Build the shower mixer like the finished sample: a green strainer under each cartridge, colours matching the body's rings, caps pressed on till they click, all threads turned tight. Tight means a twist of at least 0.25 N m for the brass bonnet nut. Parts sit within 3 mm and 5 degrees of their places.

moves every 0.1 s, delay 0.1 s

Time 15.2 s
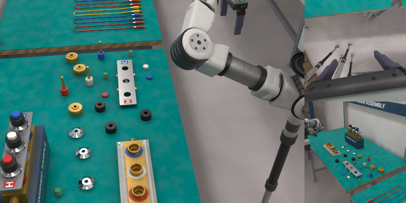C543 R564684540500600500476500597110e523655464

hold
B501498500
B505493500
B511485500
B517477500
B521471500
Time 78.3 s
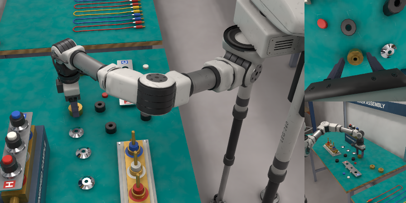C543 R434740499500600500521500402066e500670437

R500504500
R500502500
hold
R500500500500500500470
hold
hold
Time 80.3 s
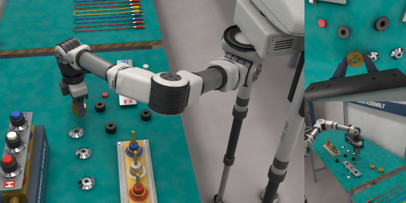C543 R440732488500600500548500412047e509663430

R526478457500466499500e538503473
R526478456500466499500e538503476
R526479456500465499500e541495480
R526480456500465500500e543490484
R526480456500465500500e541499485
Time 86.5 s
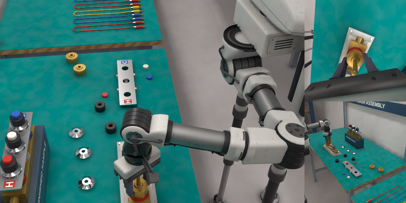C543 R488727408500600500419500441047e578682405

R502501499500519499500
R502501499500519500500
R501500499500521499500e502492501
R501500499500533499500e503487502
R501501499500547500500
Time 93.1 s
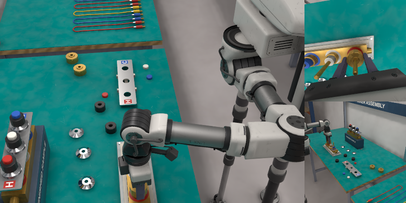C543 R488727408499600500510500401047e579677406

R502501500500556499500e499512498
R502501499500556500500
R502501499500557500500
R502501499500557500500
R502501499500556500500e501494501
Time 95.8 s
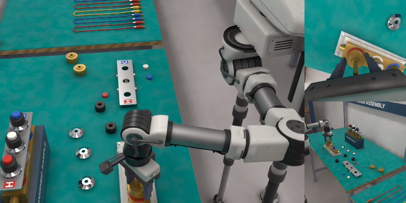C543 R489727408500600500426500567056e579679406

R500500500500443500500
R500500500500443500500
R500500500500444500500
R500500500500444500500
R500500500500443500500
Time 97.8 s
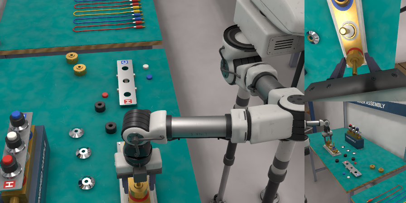C543 R489727408500600500597500524056e579664410

R500499500500444500500e500500500
R500500500500447500480
R500500500500463500500
R500500500500486500500
R500500500500517500500
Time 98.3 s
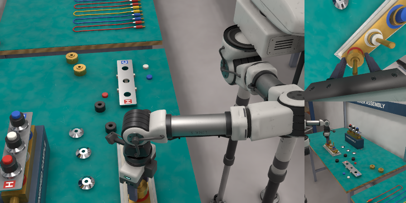C543 R489727408500600500539500592056e579661411

R500500500500542500500
R500500500500554500500
R500500500500557500500
R500500500500557500500e500518495
R500500501500556500500
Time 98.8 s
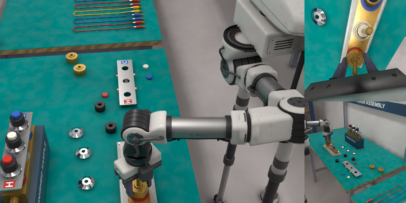C543 R489727408500600500588500547047e579666409

R501500501500556500500
R501501501500557500500
R501501501500557500500
R501501501500557500500
R502501501500557500500
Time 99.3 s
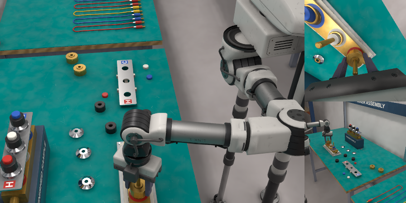C543 R488727408500600500586500448047e579673407

R502501501500556500500
R502501500500556499500
R502501500500557499500
R502501500500557499500e500512498
R502501500500556499500
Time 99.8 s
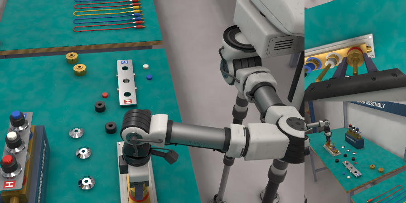C543 R488727408499600500500500400047e579678406

R502501499500556499500
R502501499500557499500
R502501499500557499500
R502501499500556500500e502493501
R502501499500556500500
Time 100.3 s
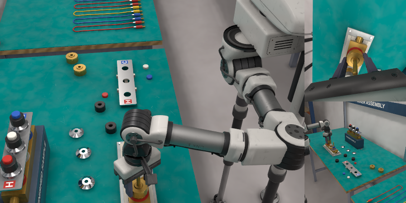C543 R488727408500600500414500449047e578683405

R502501498500556500500
R501501498500557500500
R501501498500557500500
R501501498500556500500e502495501
R501501498500556500500e501491501
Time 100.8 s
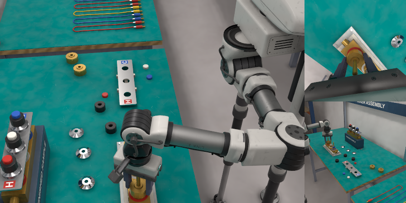C543 R489727408500600501412500548047e578684405

R500501499500556500500
R500501499500553500510
R500501499500537500509
R500501499500518500500
R500501499500506500500
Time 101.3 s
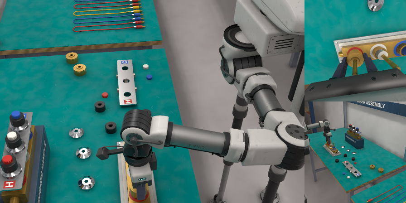C543 R489727408500600500484500599048e578683405

R500500500
hold
hold
hold
hold
R500500500500477500500
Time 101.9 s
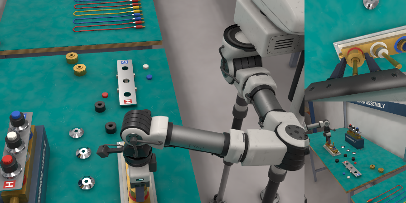C543 R489728408500600500490500599056e578683405

R500500500500454500500
R500500500500444500500
R500500500500444500500
R500500500500444500500
R500500499499443500500
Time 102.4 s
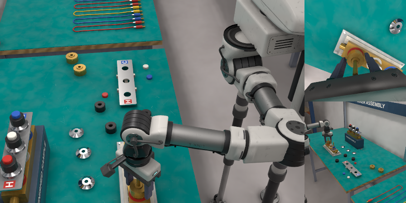C543 R489728408500600501420500559056e578680406

R500500500500443500500
R500500500500444500500
R500499500500444500500
R500500500500443500500
R500500500500443500500
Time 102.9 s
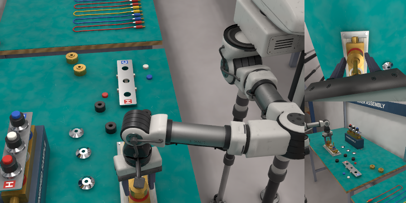C543 R489728408500600500408500461056e579675407

R500500500500444500500e501485504
R500499500499444500500
R500500500499444500500
R500500500500444501500
R500500500500443501500
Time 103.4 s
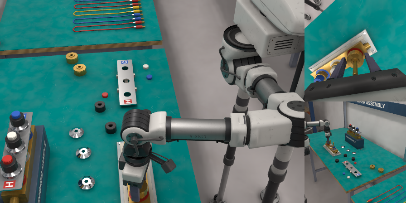C543 R489728408500600500486500401056e579667409

R500499500500443500500
R500500500500444500500e499497501
R500500500500444500500e500503499
R500500500500444500500e500500500
R500500500500443500500e500503499
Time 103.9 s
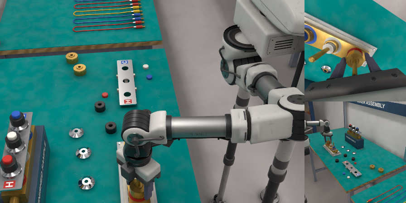C543 R489728408500600500578500437056e579664410

R500500500500443500500
R500500500500444500500e500495502
R500500500500444500500e500501500
R500500500500443500500
R500500500500443500500e499496501
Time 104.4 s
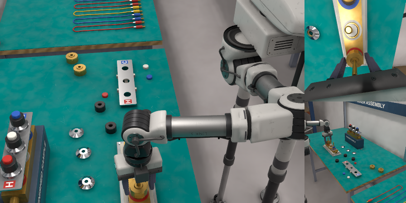C543 R489728408500600501594500534056e579663410

R500500500500444500500e500502499
R500500500500447500480e500502499
R500500500500463500500
R500500500500486500500
R500500500500517500500
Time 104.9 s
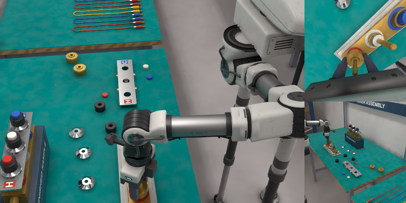C543 R489728408500600500538500593047e579662410

R500500500500543500500
R500500500500555500500
R500500500500557500500
R500500500500558500500e500518495
R500500501500558500500
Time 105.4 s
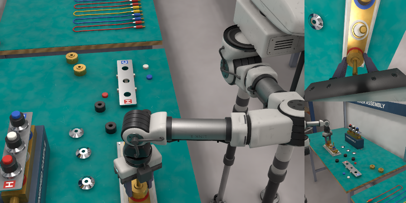C543 R489728408500600500593500537047e579667409

R501500501500557500500
R501500501500557500500
R501500501500558500500
R501501501500558500500
R502501501500558500500
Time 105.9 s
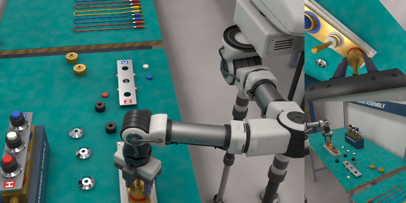C543 R488728408500600500578500437047e579674407

R502501501500557499500
R502501500500557499500
R502501500500557499500e499513498
R502501500500558499500
R502501500500558500500
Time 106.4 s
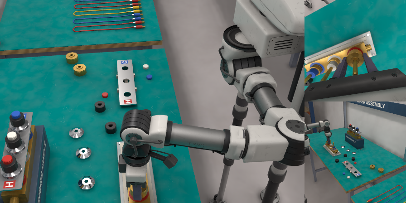C543 R488728408500600500485500401047e578680406

R502501499500557500500
R502501499500557500500
R502501499500557499500e501499500
R502501499500557500500e501492501
R502501499500557500500
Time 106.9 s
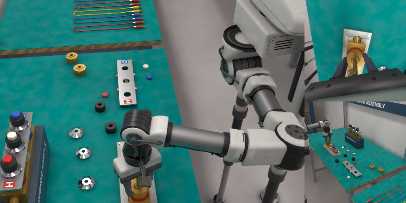C543 R488728408500600500407500464047e578683405

R502501498500555500500
R501501498500544500500
R501501498500532500500
R501501498500525500500
R501501498500524500500
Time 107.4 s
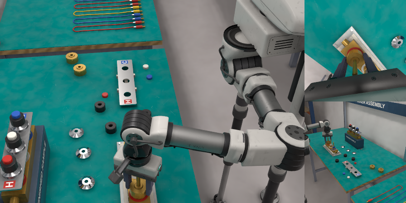C543 R489728408500600501409500542047e578684405

R501501498500524500500
R500501499500525500500e502493501
R501500499499525500500e502485502
R501500500500523500500
R501500499500515500500
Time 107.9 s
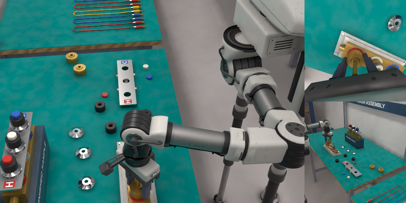C543 R488728408500600500434500576047e578681406

R501500499
hold
hold
R501500499500502500510
hold
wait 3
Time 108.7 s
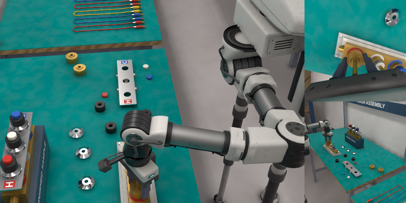C543 R489728408500600501441500581052e578681406

hold
hold
hold
R500493500
R499485500
R499471502
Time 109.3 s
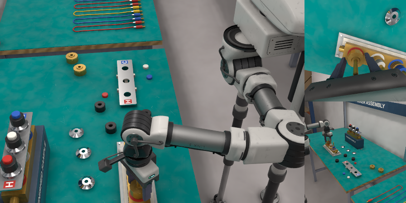C543 R489727408500600501442500581056e579681406

R498461505500498500500e496469505
R494457514500493500500e494457509
R489460526500489500510e489461509
R484469538500484500500e483472507
R481479545500481500500e478475507
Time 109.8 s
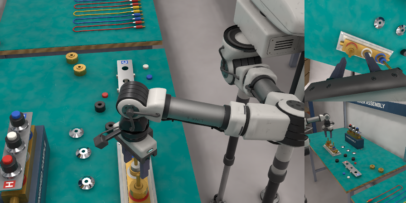C543 R486708414500600500435500576056e575665409

R479487549500479500500
R479492550500478500500
R479496551500477500500e467494504
R478499551501477500500e464500503
R478502551501478500500e460505503
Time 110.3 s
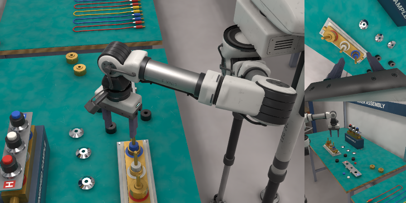C543 R476701439500600500411501546066e561655412

R479503551500478501500e460502506
R479505551500477501500e457506507
R479506551500477500500e458500512
R478508551501477500500e456502515
R479508550501478500500e457504517
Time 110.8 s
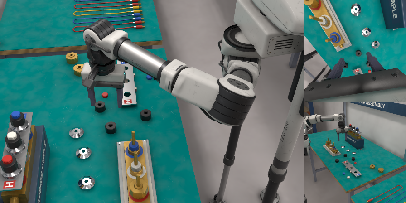C543 R464703466500600500400500506066e539656416

R479509550500478500500e457503521
R479510550500478500500e456508523
R479510551500478501500e457507526
R479511550501478501500e461504528
R479511550500477501500e460509531
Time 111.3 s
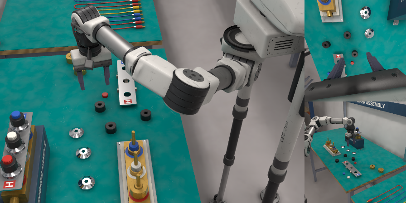C543 R453708493501600500406501466066e515659428

R480512550500478500500e461511534
R479514550500478500500
R479514549500478501500
R480513549500478501500
R480514549501478501500
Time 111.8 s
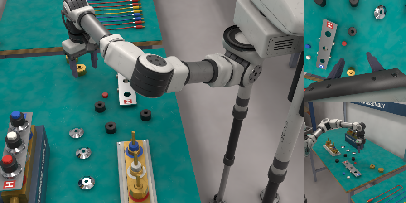C543 R442715519501600500427500432066e496661447

R479515549501478501500
R479515549500479500500
R480516549500479500500
R480517548500479501500
R480517547501479501500
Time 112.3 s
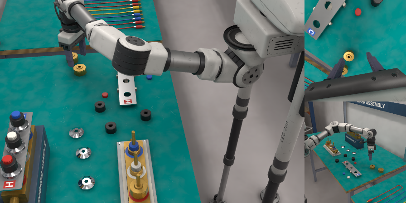C543 R431723545501600500459500409066e483664471

R480517547501479501500
R482517542500481501500
R485516534500485500500
R490513523500490500500
R494510513500494501500
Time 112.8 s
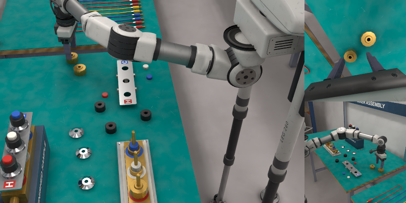C543 R422731568501600500493500400066e478672497

R497505505500497501500
hold
hold
hold
hold
R501503500
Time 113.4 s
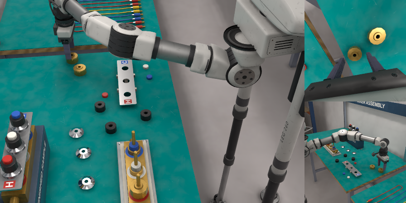C543 R420734572500600500499500400066e478674502

R502508501
R501514500
R500516500
R500514500
R500509500
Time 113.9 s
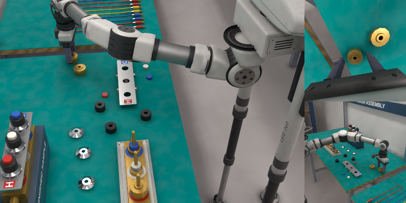C543 R421739572500600500499500400066e477676501

R500504500
hold
R500500500501500500470
hold
R500500500500500500500
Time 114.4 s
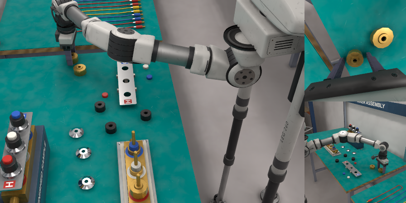C543 R421741572500600501499501400066e477677501

hold
hold
hold
hold
hold
R500493499
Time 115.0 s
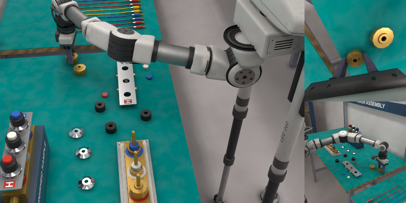C543 R421741572500600500499500400047e477677501

R502485496500498500500
R506474486500493500500
R511467475500487500500
R516467463500482500500
R520472457500479499500
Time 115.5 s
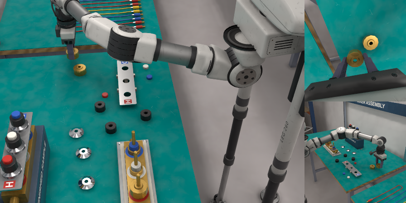C543 R424730564500600501512501401047e478671494

R521477453500477499500
R522480451500475499500e515488447
R523482450500475499500e516494448
R522484450500475499500e518501448
R522485450500475499500e522498451
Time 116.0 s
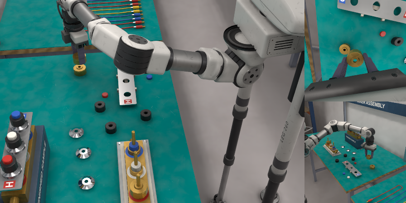C543 R435719539500600501552501415047e486661467

R523486449500474499500e525499452
R523487448499474499500e527502454
R523489448500474499500e530500457
R523490449500474499500e536494459
R523489449500474500500e540490462
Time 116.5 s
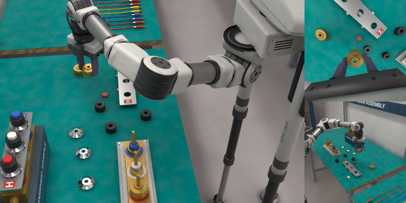C543 R448713512500600501585500448047e500661442

R523490448500474500500e541493465
R523491448500474499500e539506465
R523492448500474499500e539509468
R523493448500474499500e543503472
R523493448500474499500e547497476
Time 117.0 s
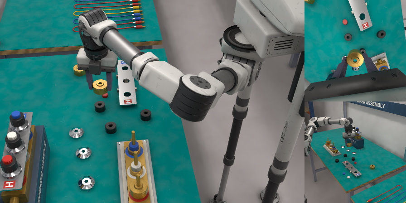C543 R460708485500600501600500493047e521660423

R523493448499474500500e549496480
R523494448499474500500
R524495448500475499500
R524496448500475499500
R523497449500474500500
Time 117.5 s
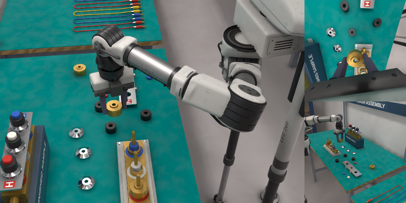C543 R472705458500600501592500539047e547659413

R523498449500474500500e544500495
R523499449500475500500e540503497
R521501454499477500500e535502499
R518503461499480500500e528502500
R512505473500487499500
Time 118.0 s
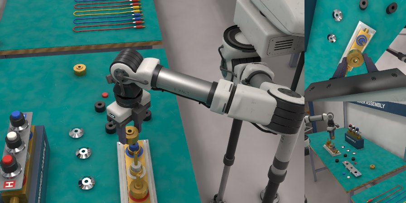C543 R484705432500600500565500576047e570659410

R507507485500493499500
R502505494500497500500
hold
R500499500
hold
hold
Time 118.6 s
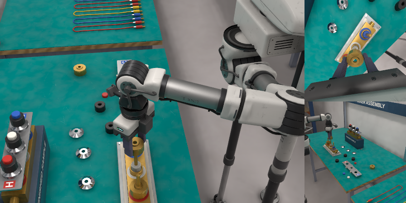C543 R487707427500600501557500582047e575660410

R500505500
R500511500500501500500
R500516500
R501517500
R501514500
R500511500
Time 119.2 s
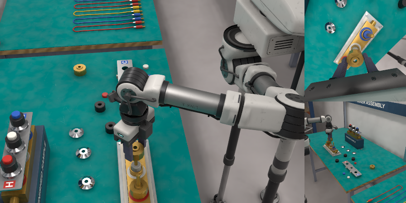C543 R487713427500600501558499581047e575663409

R500514500
R500520500
R500522500
R500521500
R500515500
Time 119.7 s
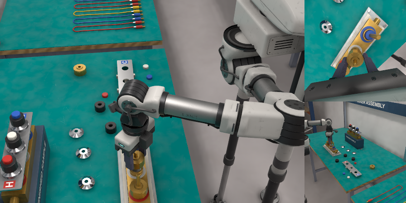C543 R487722427500600501558499581047e576667408

R500509501
R500503500
hold
hold
R500501500500522500500
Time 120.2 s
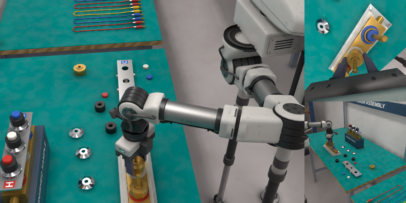C543 R487726427500600501558500581047e576668408

R500501500500545500500e499516496
R500501500500555500500
R500501500500556500500
R500501501500556500500
R500501501500556500500
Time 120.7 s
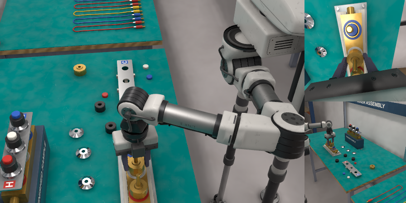C543 R487726426500600500599500513047e575674406

R501501501500556500500
R501501501500557500500e499517497
R501501501500557500500
R501501501500556500500e500502500
R502501500501556500500e503495501
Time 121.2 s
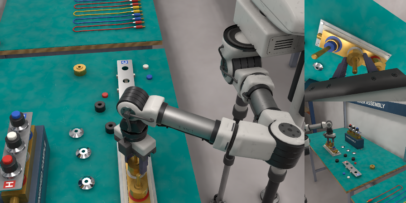C543 R486726427500600500564500423047e573681405

R502501500501556500500
R502501500500556500500
R502501500500556500500e501507499
R502501500500556499500e502493501
R502501499500556499500
